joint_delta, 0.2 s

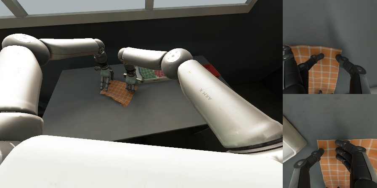R joints 92 -21 -122 44 -67 24 -7, 584 116 843, 0 0 -100, -97 25 0, 30, tips 0 -25 145, 23 23 147, 0 23 147, -23 23 147. L joints 97 32 -123 69 -63 16 -66, 636 312 842, 1 0 -100, 97 -24 1, 30, tips 0 25 145, 23 -101 131, 0 -23 147, -23 -102 129. Torso joints 729. Base. Head 5 56. Camera 127 9 1443, 55 5 -83, 9 -100 0

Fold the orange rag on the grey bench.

R496497497494502501499501t500500500i500501501m500500500r500500500 L496498500496503500499501t500500500i500497497m500500500r500499500 B500500500
